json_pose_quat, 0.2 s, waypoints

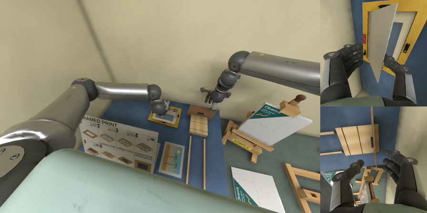R 610 -180 179, 8 1 -100, 100 0 8, 46, tips 0 -33 145, 23 31 147, 0 31 147, -23 31 147. L 566 105 92, 54 -2 -84, -84 3 -54, 42, tips 0 26 145, 23 -34 143, 0 -34 143, -23 -34 143. Base. Head 15 52. Camera 129 18 706, 59 16 -79, 25 -97 0
{"right": {"position": [0.610, -0.180, 0.179], "rotation": [0.027, 0.706, 0.707, 0.030], "gripper": 0.046, "thumb": [0.000, -0.033, 0.145], "index": [0.023, 0.031, 0.147], "middle": [0.000, 0.031, 0.147], "ring": [-0.023, 0.031, 0.147]}, "left": {"position": [0.566, 0.105, 0.092], "rotation": [0.196, -0.666, 0.690, -0.205], "gripper": 0.042, "thumb": [0.000, 0.026, 0.145], "index": [0.023, -0.034, 0.143], "middle": [0.000, -0.034, 0.143], "ring": [-0.023, -0.034, 0.143]}, "base": [0.000, 0.000, 0.000], "head": [0.257, 0.910]}

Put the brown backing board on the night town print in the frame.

{"right": {"position": [0.615, -0.189, 0.163], "rotation": [0.001, 0.707, 0.707, 0.004], "gripper": 0.037, "thumb": [0.000, -0.028, 0.145], "index": [0.023, 0.025, 0.147], "middle": [0.000, 0.026, 0.147], "ring": [-0.023, 0.026, 0.147]}, "left": {"position": [0.562, 0.109, 0.085], "rotation": [0.178, -0.671, 0.696, -0.185], "gripper": 0.041, "thumb": [0.000, 0.025, 0.145], "index": [0.023, -0.034, 0.142]}, "head": [0.255, 0.909]}
